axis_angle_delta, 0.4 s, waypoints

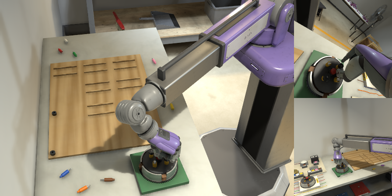R 625 295 952, 2 1 -100, -88 48 -1, 11, tips 17 26 121, 15 69 123, 6 36 87, -9 32 78, -18 32 71. Base. Camera 997 916 1847, -32 -67 -67, -90 43 0

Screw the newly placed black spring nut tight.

position: 0.0 0.0 0.0; rotation: -0.07 0.18 0.98 4.1; gripper: 1.2; thumb: -0.1 0.0 0.0; index: 0.0 0.0 0.0; middle: 0.0 0.0 -0.1; ring: -0.1 -0.1 -0.1; little: 0.0 0.0 0.0
base: 0.0 0.0 0.0
